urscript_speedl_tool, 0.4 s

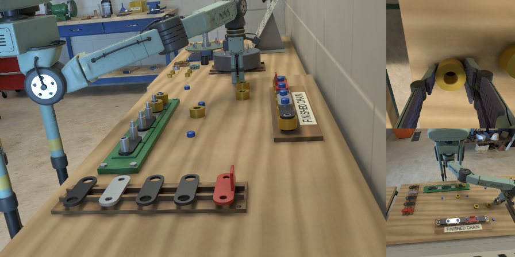R 131 358 1527, 0 100 0, -14 0 -99, 43. Base. Camera 380, -3 33 94, 100 9 0

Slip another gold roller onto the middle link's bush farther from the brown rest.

speedl(in_tool([-0.018, 0.032, -0.058, 0.00, 0.00, 0.00]), a=5)
rq_move(188)
set_base([0.000, 0.000, 0.000])
